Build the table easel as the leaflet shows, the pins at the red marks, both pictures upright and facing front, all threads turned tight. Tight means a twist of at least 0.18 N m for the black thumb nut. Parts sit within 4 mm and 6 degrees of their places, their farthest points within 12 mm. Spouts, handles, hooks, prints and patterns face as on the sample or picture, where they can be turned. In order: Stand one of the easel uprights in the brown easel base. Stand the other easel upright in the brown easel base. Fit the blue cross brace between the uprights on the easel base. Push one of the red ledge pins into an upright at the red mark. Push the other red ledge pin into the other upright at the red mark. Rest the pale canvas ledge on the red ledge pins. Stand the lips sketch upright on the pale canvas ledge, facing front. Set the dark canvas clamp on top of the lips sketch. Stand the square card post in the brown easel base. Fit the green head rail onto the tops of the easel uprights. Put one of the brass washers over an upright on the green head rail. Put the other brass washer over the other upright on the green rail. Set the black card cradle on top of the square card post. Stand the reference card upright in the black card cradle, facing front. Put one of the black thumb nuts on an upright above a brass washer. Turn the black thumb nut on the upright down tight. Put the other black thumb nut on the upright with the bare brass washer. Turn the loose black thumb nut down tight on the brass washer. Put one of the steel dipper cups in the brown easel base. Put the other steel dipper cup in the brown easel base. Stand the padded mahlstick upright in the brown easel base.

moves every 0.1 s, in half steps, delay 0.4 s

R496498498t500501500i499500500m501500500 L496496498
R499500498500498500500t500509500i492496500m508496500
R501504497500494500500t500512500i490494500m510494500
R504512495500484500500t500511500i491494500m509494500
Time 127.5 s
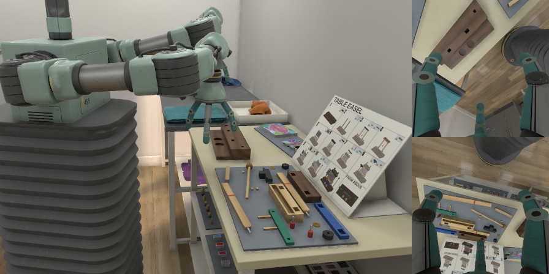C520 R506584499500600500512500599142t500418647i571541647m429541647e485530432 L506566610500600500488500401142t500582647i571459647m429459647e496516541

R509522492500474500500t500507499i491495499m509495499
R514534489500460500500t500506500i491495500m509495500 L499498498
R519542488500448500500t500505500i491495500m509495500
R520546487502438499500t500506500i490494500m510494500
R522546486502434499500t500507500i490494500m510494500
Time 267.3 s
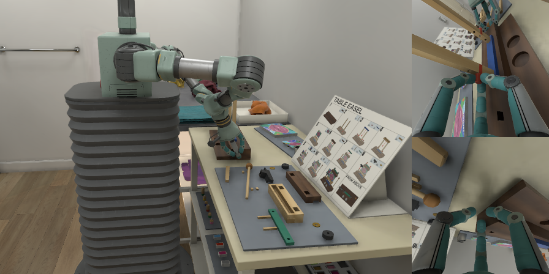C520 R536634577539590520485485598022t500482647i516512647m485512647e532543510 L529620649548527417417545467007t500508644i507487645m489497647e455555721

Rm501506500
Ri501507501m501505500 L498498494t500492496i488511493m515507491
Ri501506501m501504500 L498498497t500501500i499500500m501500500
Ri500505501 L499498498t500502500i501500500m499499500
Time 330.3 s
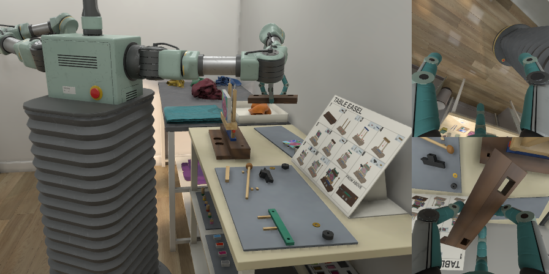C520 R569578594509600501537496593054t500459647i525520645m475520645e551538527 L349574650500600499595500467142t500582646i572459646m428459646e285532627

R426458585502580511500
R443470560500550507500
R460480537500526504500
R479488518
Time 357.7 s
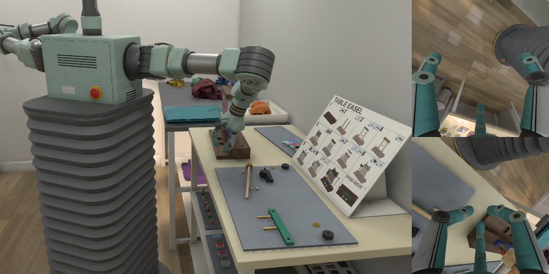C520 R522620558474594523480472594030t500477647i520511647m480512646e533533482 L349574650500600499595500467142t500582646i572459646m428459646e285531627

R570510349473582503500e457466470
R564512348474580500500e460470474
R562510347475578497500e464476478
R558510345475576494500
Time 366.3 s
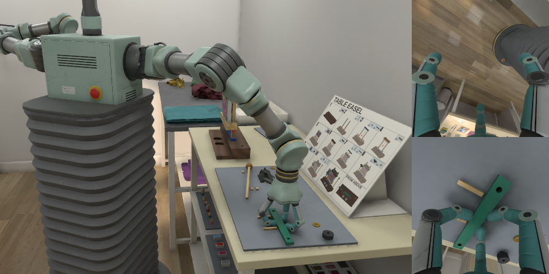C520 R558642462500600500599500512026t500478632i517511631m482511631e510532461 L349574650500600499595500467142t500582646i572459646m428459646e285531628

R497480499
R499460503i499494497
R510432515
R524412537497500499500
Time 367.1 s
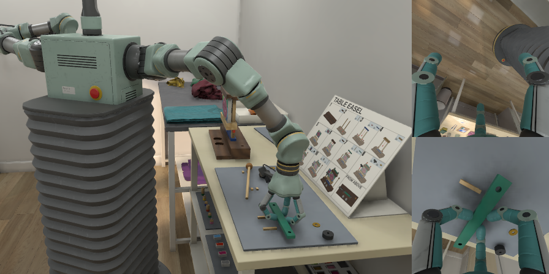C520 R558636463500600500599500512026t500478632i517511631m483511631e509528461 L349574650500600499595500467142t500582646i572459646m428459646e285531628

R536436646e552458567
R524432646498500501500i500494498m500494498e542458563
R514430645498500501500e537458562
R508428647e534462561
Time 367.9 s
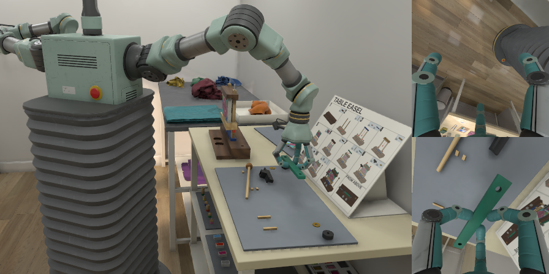C520 R573613504498600497599502510026t500477632i517511631m483511631e525510480 L349574650500600499595500467142t500582646i572459646m428459646e285531628

R481430649
R477430647
R473432648
R470432647
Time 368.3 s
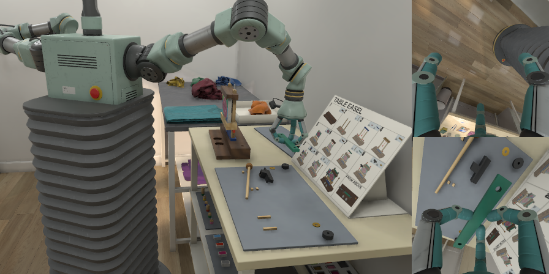C520 R573602528498600496599503510026t500477632i517511631m483511631e530504489 L349574650500600499595500467142t500582646i572459646m428459646e285531628

R466434647
R461436648504502500500
R457438648
R454438648
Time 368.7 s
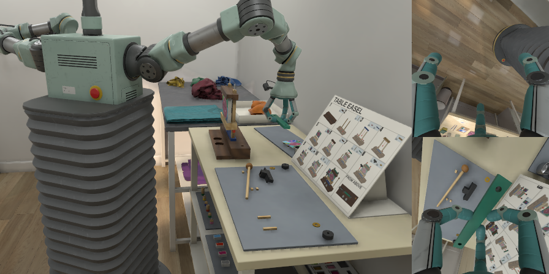C520 R570591552498600496600503509026t500477632i517511631m483511631e535502500 L349574650500600499595500467142t500582646i572459646m428459646e285531627

R449442646
R444444647504500500500
R437448647
R434452646506500498500e476468627
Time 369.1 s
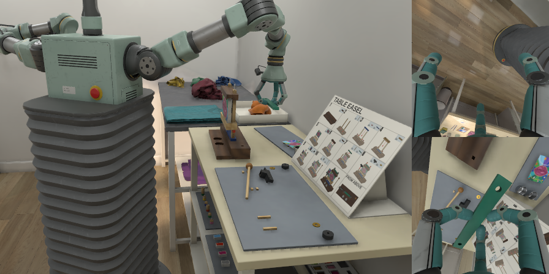C520 R564581576498600496600502508026t500477632i517511631m483511631e539499515 L349574650500600499595500467142t500582646i572459646m428459646e285531627

R429456642e486494616
R428462636e495518605
R433470618504498500500t500507496i500494499e500526593
R439478598e497526580
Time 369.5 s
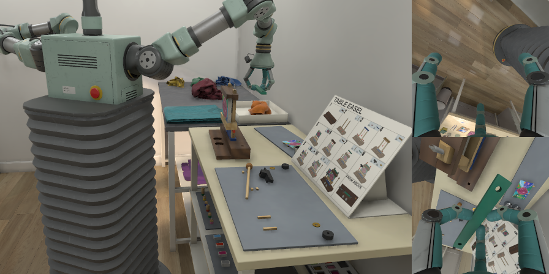C520 R556573600498600497600502508026t500477632i517511631m483511631e538491535 L349574650500600499595500467142t500582646i572459646m428459646e285531627

R454484569504500500500e495520560
R468488546e496514543
R482492523e497510525
hold
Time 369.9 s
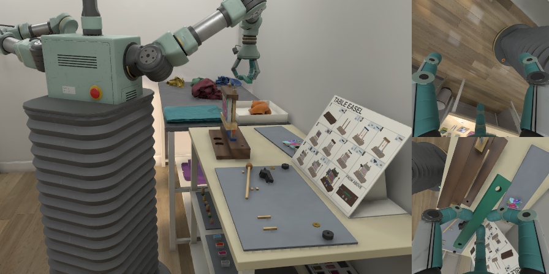C520 R545567623499600499600501509026t500477632i517511631m483511631e536491553 L349574650500600499595500467142t500582646i572459646m428459646e285531627

hold
R501498497
hold
hold
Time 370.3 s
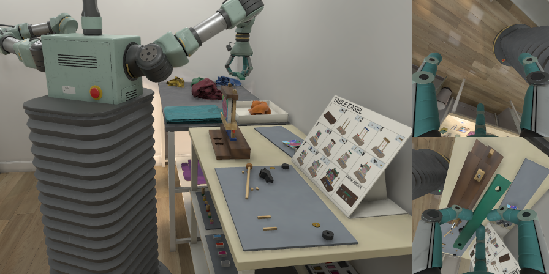C520 R540565631499600500600501508026t500477632i517510632m483511631e535493561 L349574650500600499595500467142t500582646i572459646m428459646e285531627

hold
hold
hold
R500498496
R501496494
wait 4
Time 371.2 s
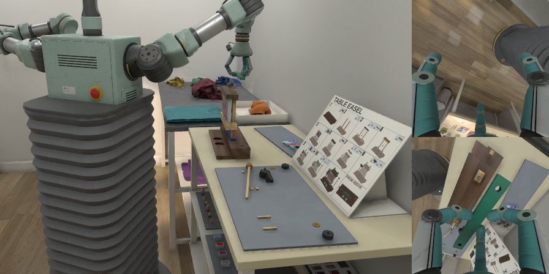C520 R540566631499600500600501508026t500477632i517510632m483511631e535494561 L349574650500600499595500467142t500582646i572459646m428459646e285531627

R487504494502500499500
R473508491
R459516488502500496500
R456520487502500496500
R466524491
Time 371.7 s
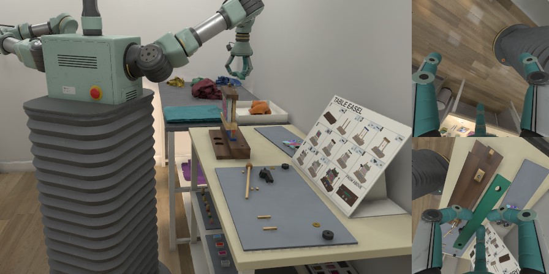C520 R540565631499600500600501508026t500477632i517510632m483511631e535494561 L349574650500600499595500467142t500582646i572459646m428459646e285531627

R482524495
R495522496
R501518497i499494498m500495499
R501512497
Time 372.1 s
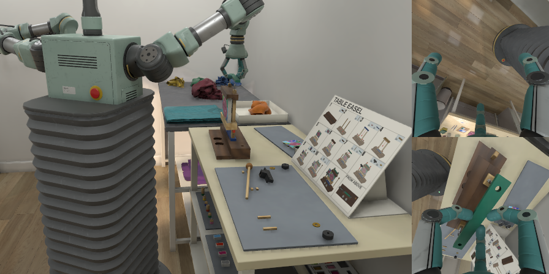C520 R534568630501600502600499508026t500477632i517510632m483511631e535493560 L349574650500600499595500467142t500582646i572459646m428459646e285531627

hold
hold
hold
R501504497
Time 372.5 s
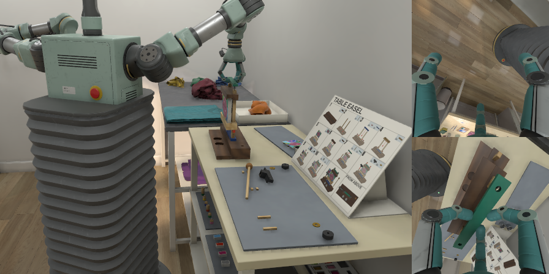C520 R533572629501600502600498508026t500477632i517510632m483511631e536493560 L349574650500600499595500467142t500582646i572459646m428459646e285531627

R501512497
R501518497
R501520497
hold
hold
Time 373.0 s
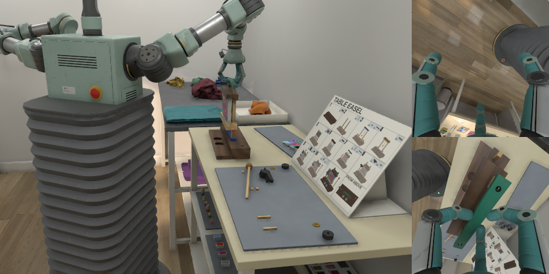C520 R533573629501600502600498508026t500477632i517510632m483511631e536494560 L349574650500600499595500467142t500582646i572459646m428459646e285531627

hold
Rt500505497i499496498m500497499
Rt500502499i500499500m500499500
Rt500499500i501500500m499500500
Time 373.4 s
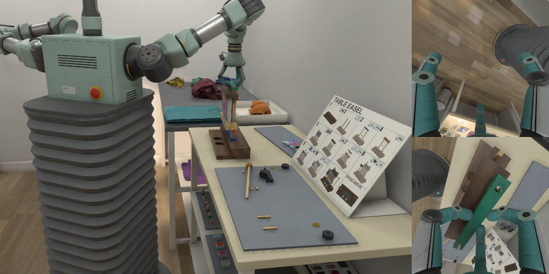C520 R533576630501600502600498508026t500477632i517510632m483511631e536495561 L349574650500600499595500467142t500582646i572459646m428459646e285531627

Rt500498500i502501500m498501500
Rt500497500i504502500m496502500
hold
Rt500498500i502501500m498501500
R498498497t500500501i502501501m498500501
hold
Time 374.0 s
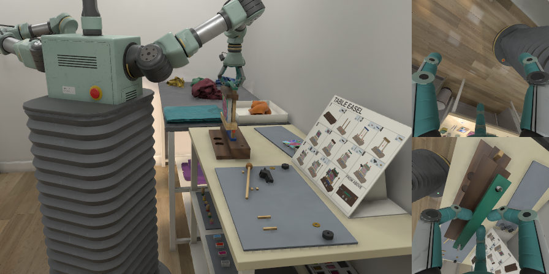C520 R533576629501600502600498508028t500476632i518511632m482511631e536495561 L349574650500600499595500467142t500582646i572459646m428459646e285531627

Rm499500501
Ri501500500
Rm499501500
hold
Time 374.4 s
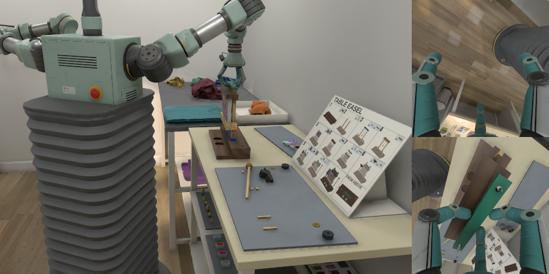C520 R533576629501600502600499508035t500474632i521513632m479513632e536495561 L349574650500600499595500467142t500582646i572459646m428459646e285531627

hold
R501478497
R502456496500498500500e497490495
R506422484501488502500
R514402463502474503500
R532424423503450508500
R550466388505430511500
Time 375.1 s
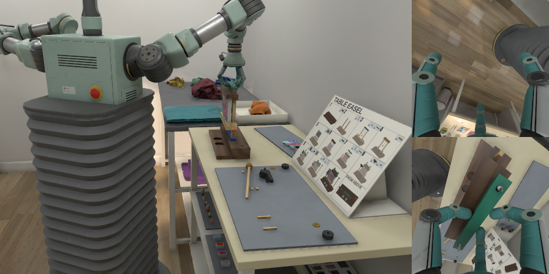C520 R533575629501600502600499508036t500474633i522513632m477513632e536495561 L349574650500600499595500467142t500582646i572459646m428459646e285531627

R564524369505418511500e567602370
R570562368505418508500e564630377
R569590378503422505500e552644389
R565604385503426501500e537648398
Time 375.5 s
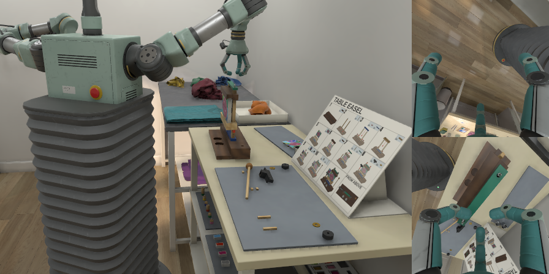C520 R535562623499600503597500525036t500474633i522513632m477513632e537492553 L349574650500600499595500467142t500582646i572459646m428459646e285531627

R560610393503430498500e523652410
R558614397502434496500
R555620401502436496500
R554622402501438494500
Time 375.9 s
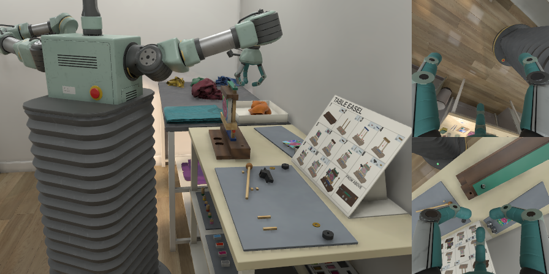C520 R546572602492600504576503565036t500474633i522513632m477513632e547511531 L349574650500600499595500467142t500582646i572459646m428459646e285531627

R551626406500440493500
R551628408502442492500
R547630413499444491500
R543630418499446491500
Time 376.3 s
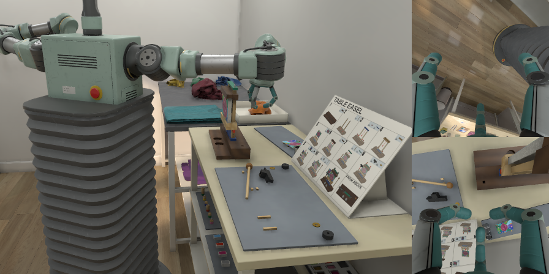C520 R556591585492600503547501588036t500474633i522513632m477513632e549537516 L349574650500600499595500467142t500582646i572459646m428459646e285531627

R533618429498452489500
R526602441499460491500
R516574459497472492500
R511550472498482494500e471554499
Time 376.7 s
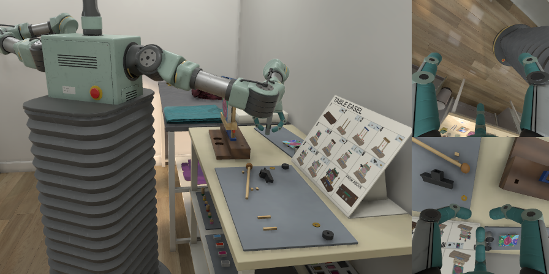C520 R564612571495600502516499599036t500474633i522513632m477513632e543562505 L349574650500600499595500467142t500582646i572459646m428459646e285531627

R505526485498490497500e483532504
hold
hold
hold
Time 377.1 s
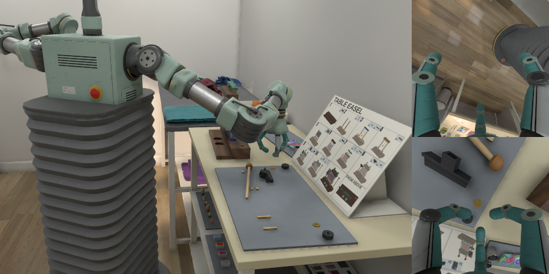C520 R569629561499600500494500600036t500474633i522513632m477513632e535580501 L349574650500600499595500467142t500582646i572459646m428459646e285531627

hold
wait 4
R498496501
hold
hold
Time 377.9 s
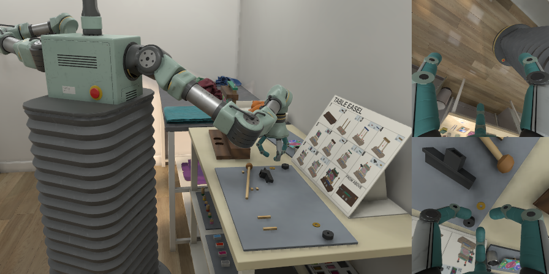C520 R569631560500600500491500600036t500474633i522513632m477513632e532584501 L349574650500600499595500467142t500582646i572459646m428459646e285531627

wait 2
R496516498t500505500i496498500m504498500
R496536498
R496554498t500504500i496498500m504498500
R496556498502500499500t500501499i498498499m502498499
R497546499t500506496i490494494m510494494e475544513
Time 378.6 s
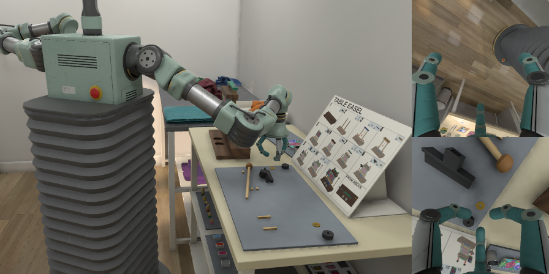C520 R569631560500600500491500600036t500474633i522513632m477513632e533583502 L349574650500600499595500467142t500582646i572459646m428459646e285531627

R496536498t500500499i497498499m502498499
R499520498t500505497i492495496m508495496
Rt500498502i505503503m496502503
Ri505503503
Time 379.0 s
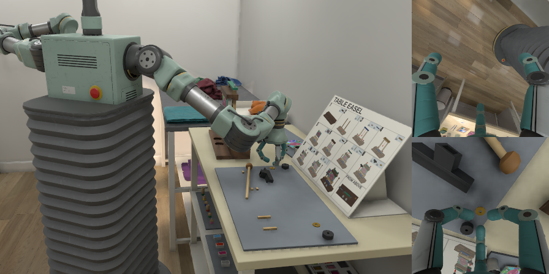C520 R569638560500600500491500600027t500479633i518511632m481511632e530589503 L349574650500600499595500467142t500582646i572459646m428459646e285531627

Rm495503504
Rt500497502i505503504m497502502
Ri503502502
Rt500504501i497498501m503498501
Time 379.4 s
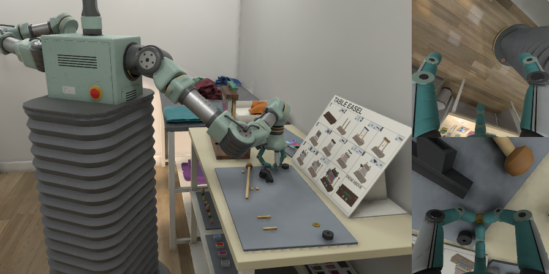C520 R569643560500600500491500600014t500483630i512507629m487507629e527593504 L349574650500600499595500467142t500582646i572459646m428459646e285531627

hold
hold
Rt500504500i496498500m504498500
Rt500504500i496498500m504498500
Rt500499500i499500500m501500500
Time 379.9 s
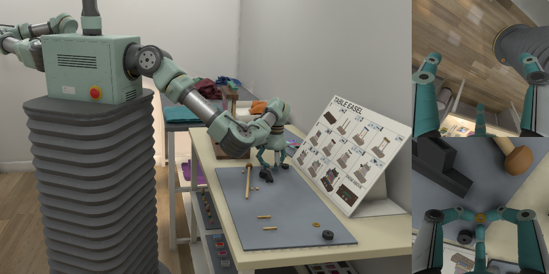C520 R569643560500600500491500600022t500481632i516509632m483509632e527593504 L349574650500600499595500467142t500582646i572459646m428459646e285531627

Rt500501498i497498497m503498497
Rt500502497i495497496m505497496
Ri495498497m505498497
Rt500503499
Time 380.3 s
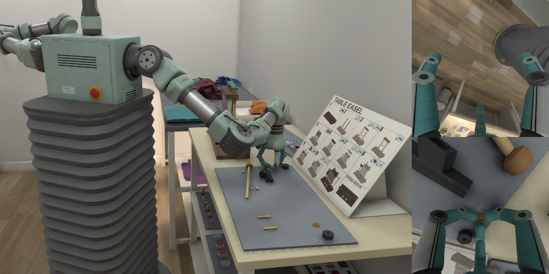C520 R569642560501600500491500600015t500485633i514508633m486508633e527593504 L349574650500600499595500467142t500582646i572459646m428459646e285531627

hold
hold
R498492497
R496480498
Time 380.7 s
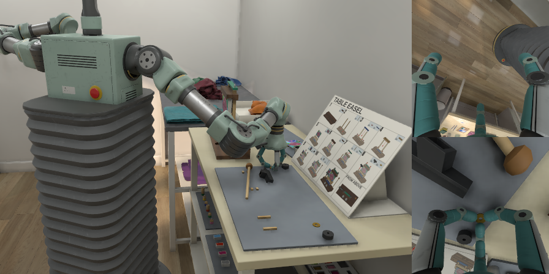C520 R569643560500600500491500600015t500485632i514507632m486507632e527593504 L349574650500600499595500467142t500582646i572459646m428459646e285531627

R497452499500502500500
R499420503505508497500e526450481
R500386514519524485500e517454470
R499364529536542475500e500474467
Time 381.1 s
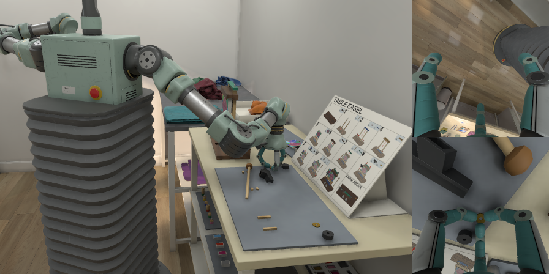C520 R569643560500600500491500600015t500485632i514508632m486508632e527593504 L349574650500600499595500467142t500582646i572459646m428459646e285531627

R498354549553552464500e484504475
R500354564562552460500e477528493
R501358575570544458500e472550515
R500362583572534457500e471564537
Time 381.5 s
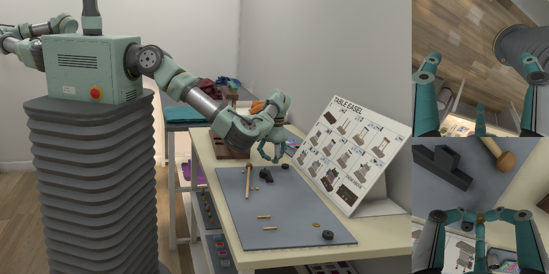C520 R569633561502600503495497600015t500485632i514508632m486508632e530587501 L349574650500600499595500467142t500582646i572459646m428459646e285531627

R498366587574522456500e468578558
R493368590574512456500e464586577
R489368590574500456500e459588595
R481368590572492457500e454586607
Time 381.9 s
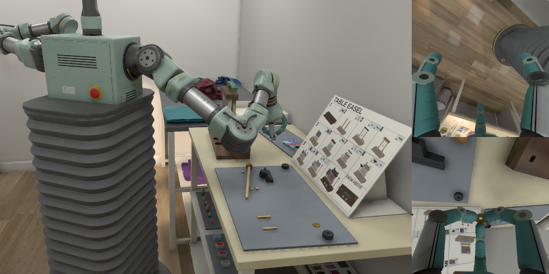C520 R570609571528592529518465592015t500485632i514508632m486508632e527589498 L349574650500600499595500467142t500582646i572459646m428459646e285531627

R473370588570482458500e451578614
R466372588568474457500
R457374589565466456500
R450378586562458456500e457542601
